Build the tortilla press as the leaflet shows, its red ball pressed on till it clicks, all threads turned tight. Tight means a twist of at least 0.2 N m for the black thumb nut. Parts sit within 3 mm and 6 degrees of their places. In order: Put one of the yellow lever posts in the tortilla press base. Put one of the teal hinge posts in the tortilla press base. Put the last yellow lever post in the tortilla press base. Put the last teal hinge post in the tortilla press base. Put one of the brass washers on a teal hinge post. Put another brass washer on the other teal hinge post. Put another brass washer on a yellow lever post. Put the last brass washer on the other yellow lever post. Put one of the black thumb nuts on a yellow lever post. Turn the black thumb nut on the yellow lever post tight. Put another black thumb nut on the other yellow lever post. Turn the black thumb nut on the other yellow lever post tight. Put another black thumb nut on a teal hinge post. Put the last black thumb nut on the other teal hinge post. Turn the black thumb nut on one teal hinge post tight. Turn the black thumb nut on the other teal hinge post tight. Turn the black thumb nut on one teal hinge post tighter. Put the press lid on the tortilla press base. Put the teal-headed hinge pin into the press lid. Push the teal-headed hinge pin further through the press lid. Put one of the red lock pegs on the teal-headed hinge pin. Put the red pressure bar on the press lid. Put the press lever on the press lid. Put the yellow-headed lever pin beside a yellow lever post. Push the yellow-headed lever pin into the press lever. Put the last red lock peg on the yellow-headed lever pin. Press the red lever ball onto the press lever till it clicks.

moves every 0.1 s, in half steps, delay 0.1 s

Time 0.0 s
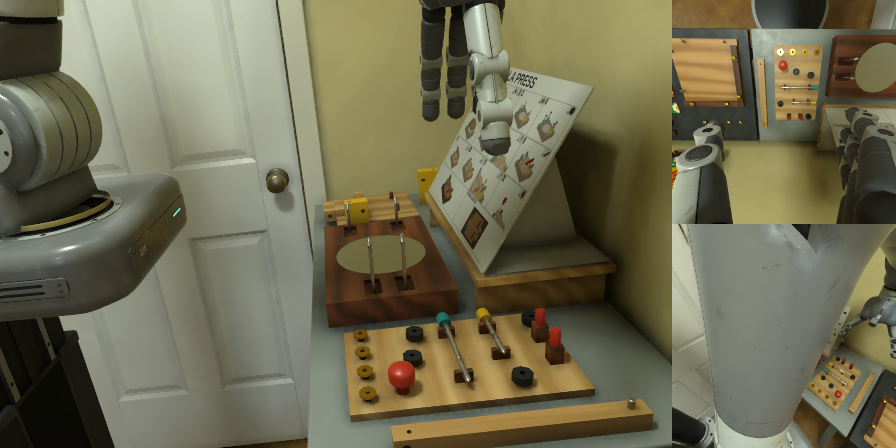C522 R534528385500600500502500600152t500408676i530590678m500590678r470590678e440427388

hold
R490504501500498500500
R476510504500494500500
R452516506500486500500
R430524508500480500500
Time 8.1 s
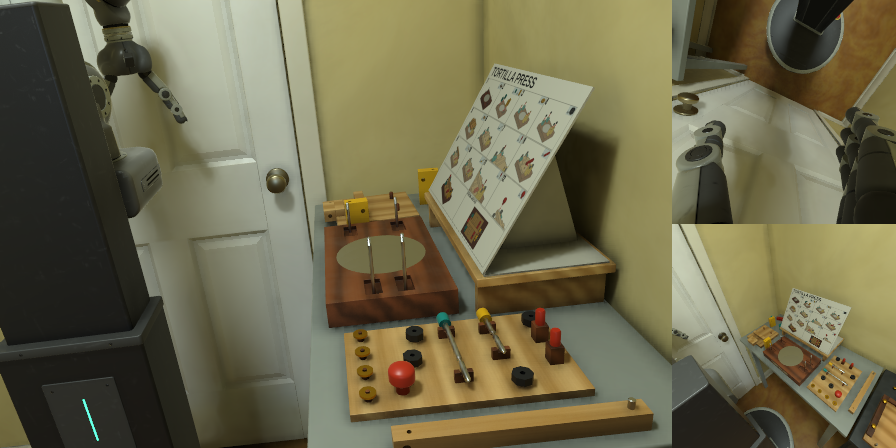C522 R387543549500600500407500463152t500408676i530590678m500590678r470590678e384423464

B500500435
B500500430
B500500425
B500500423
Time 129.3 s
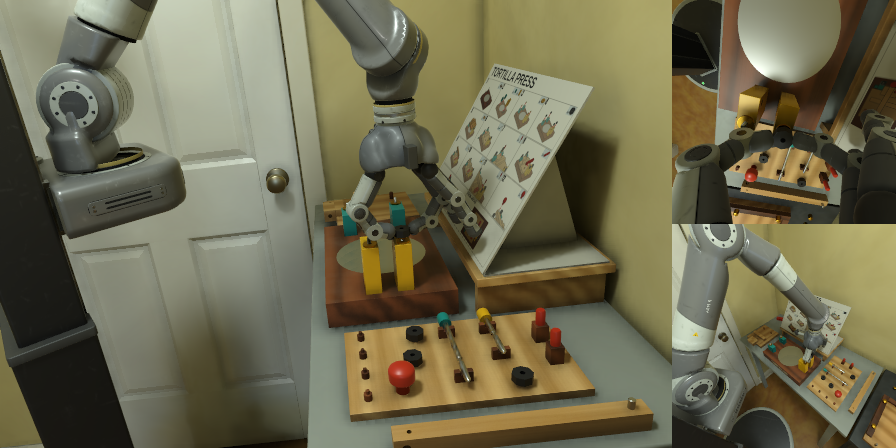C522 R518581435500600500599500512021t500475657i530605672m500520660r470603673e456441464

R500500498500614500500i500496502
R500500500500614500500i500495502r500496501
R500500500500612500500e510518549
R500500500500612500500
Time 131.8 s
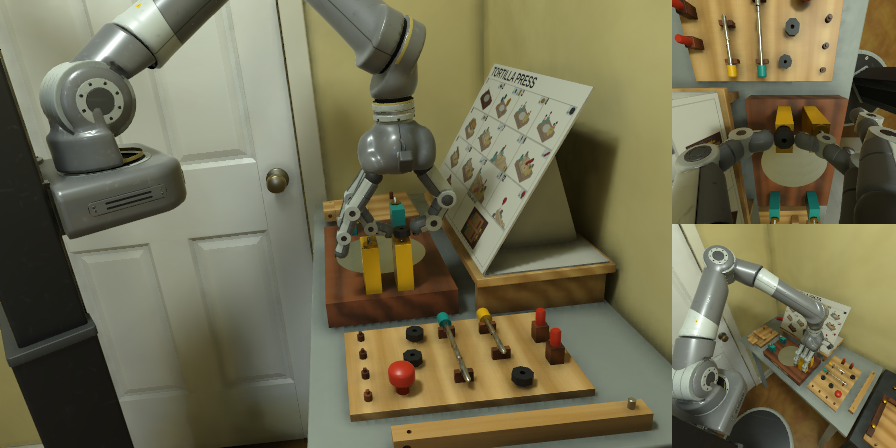C522 R518581435500600500401500485027t500474658i530595676m500524661r470594676e464461502

R500500500502392500500i500519489r500517491
R502500500500392500500i500519488r500521488
R500500500500392500500i500516489r500515490
R500500500500392500500i500512491r500512491
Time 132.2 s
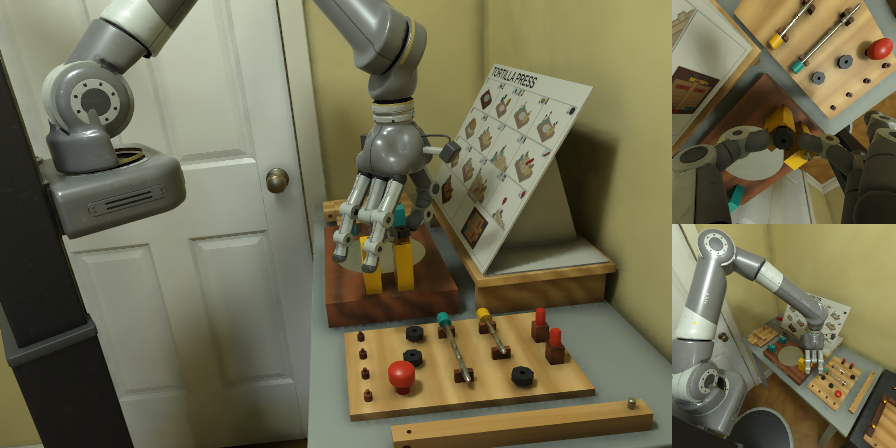C522 R518581435500600500445500416033t500471657i530613666m500527660r470613666e461452489

R500500500500392500500i500508493r500509493
R500498500500392500500i500503497
R500498500500392500500i500504496
R500500500500392500500i500503497r500501499
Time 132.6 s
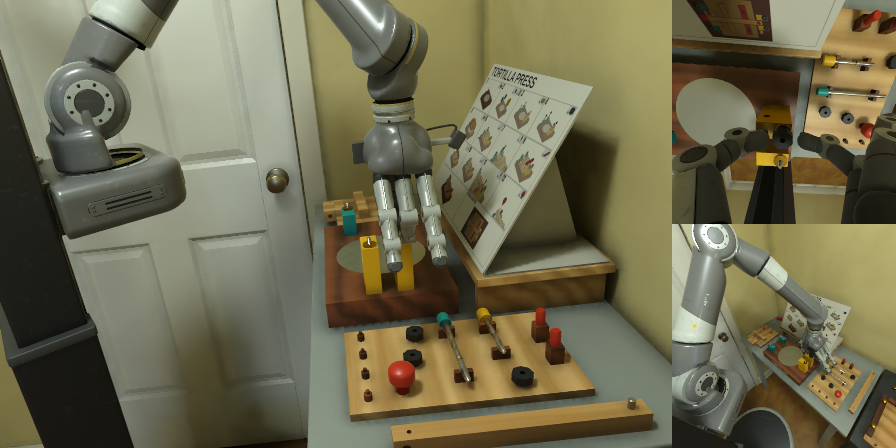C522 R518581435500600500526500403033t500470658i530620661m500527660r470624658e458445478

R500500500500392502500e495486460
R500500500500394502500i500503497
R500500502502394500500i500503497
R500500502502392500500i500503497
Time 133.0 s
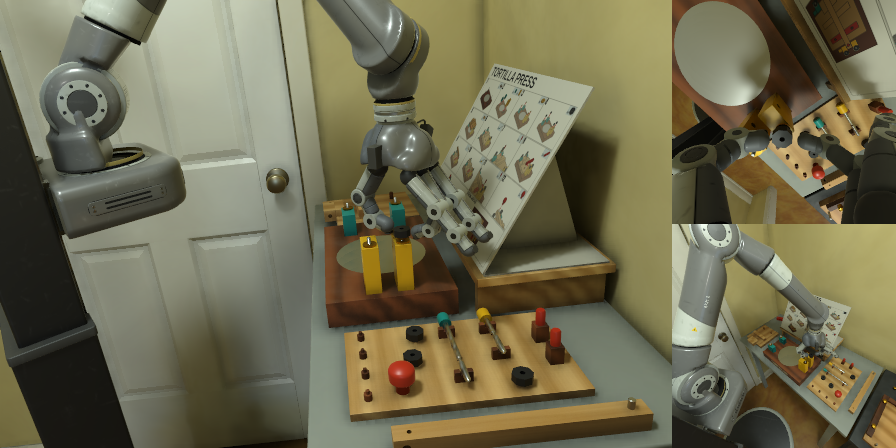C522 R518581435500600499584500445033t500470658i530619662m500527660r470624657e457443471

R500498500500392500500i500506494
R500500500500392500500
R500500502500392500500
R500500500500392500500
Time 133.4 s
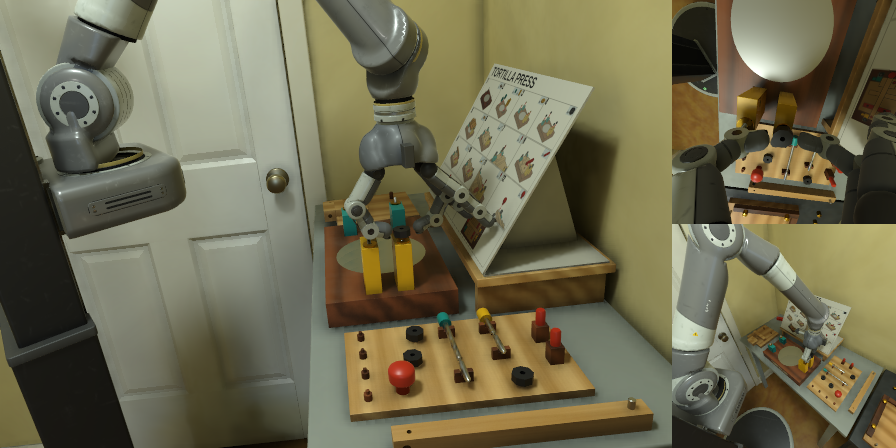C522 R518581435500600500593500536033t500470658i530619662m500527660r470625657e455440460

R498500500500394500500
R498500500500394502500
R500498500500392502500
R500500500502392500500
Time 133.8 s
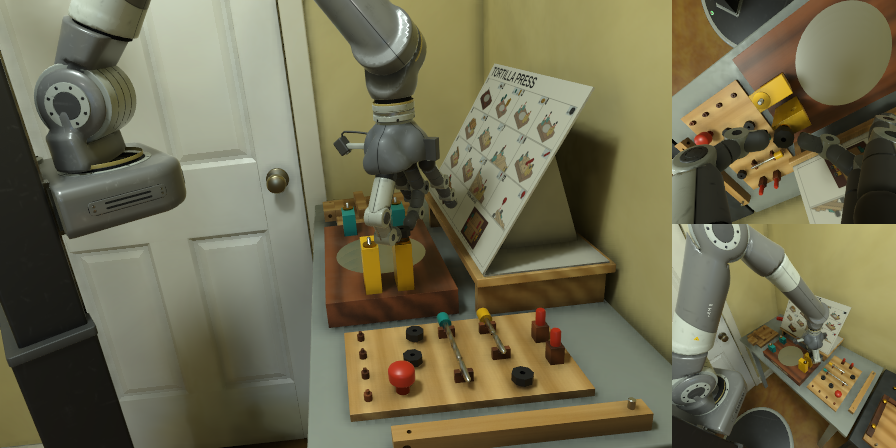C522 R518581435499600499536501593033t500470658i530619662m500527660r470625657e453439453

R500500500502392500500e494500474
R498500500500392500500
R498500502500392500500
R500500500500394500500i500503497
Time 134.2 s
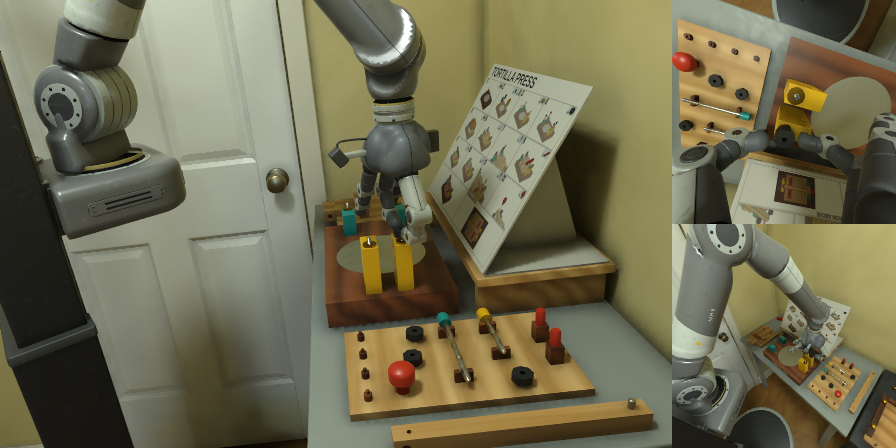C522 R518581436500600500455500589033t500470658i530619662m500527660r470625657e451439447

R500500498502400500500
R500500500502438500500i500503497
R500500500500480500500i500503497
hold
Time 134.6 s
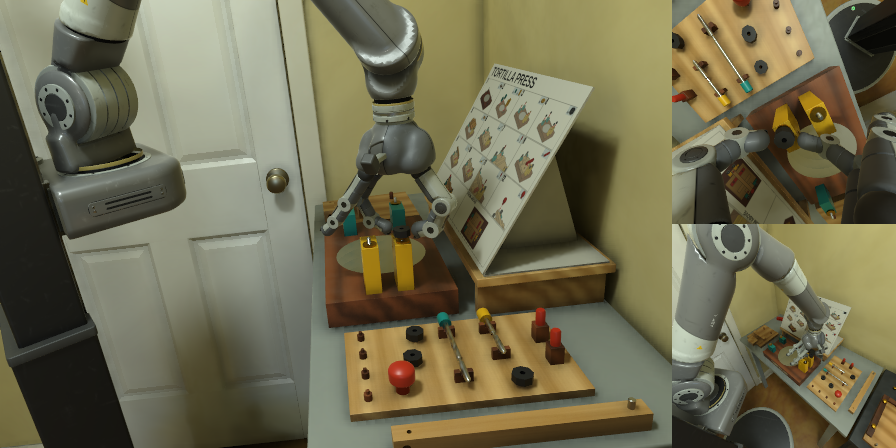C522 R518581435500600500413500549033t500470658i530617664m500527660r470625657e451440442

Ri500505496
Rt500504500i500509492m500496500
Rt500505500m500495500
R500502500m500495500
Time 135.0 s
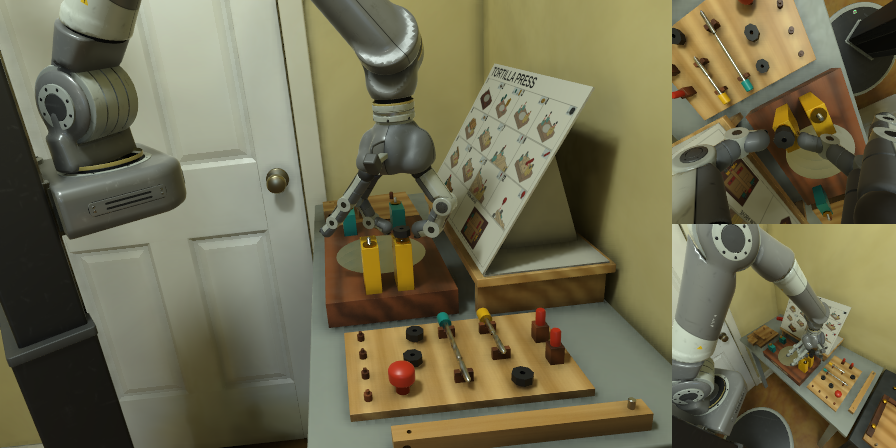C522 R518581435500600500413500549030t500472658i530620661m500525660r470625657e451440442

Rt500504500m500495500e499502488
R500502500500504500500m500499500
R500502498500518500500t500503500m500501500
R500500500500538500500t500499500m500498500
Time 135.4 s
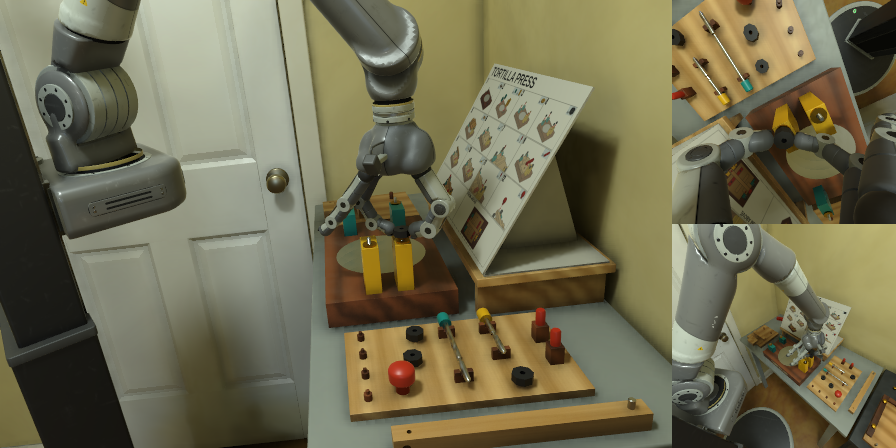C522 R518581435500600500413500550023t500475658i530620661m500522660r470625657e451440441

R500500502500572500500t500500499i500503497m500495498r500497502
R500500502500600500500t500502498i500499501m500492496r500493506
R500500500500610500500t500503498i500495504m500492496r500493506
R502500500500614500500t500504498i500493505m500492497r500492506
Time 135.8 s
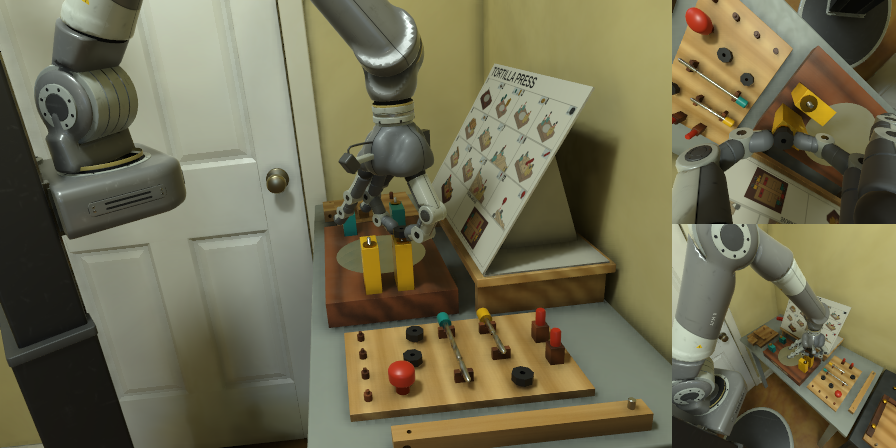C522 R518581436500600500459500591022t500476657i530618663m500521659r470621660e452440446

R502498500498614500500i500492506r500492506
R502498500498614500500i500492505r500492506
R502500498500614500500i500492505r500492505
R502500498500614500500t500505498r500492505
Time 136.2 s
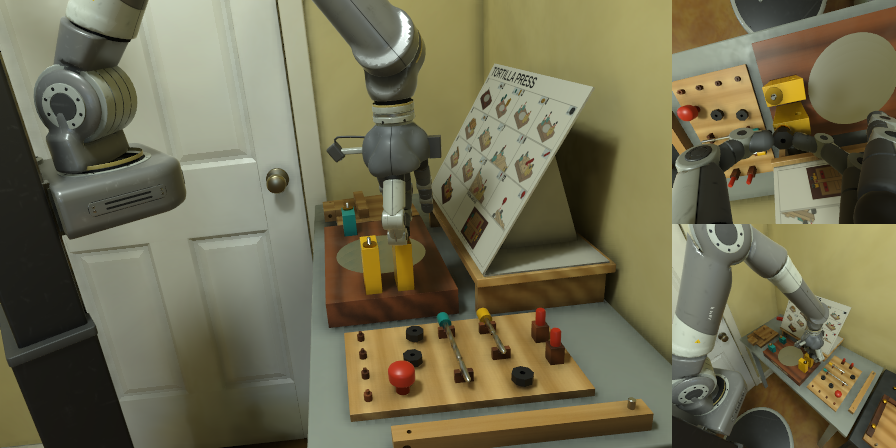C522 R518581436500600500534500594021t500476657i530611668m500520660r470613666e453440452

R500498498500612500500i500494504r500492505
R500500498500612500500i500494503r500492505
R500500498500614500500r500492504
R500500498500614500500
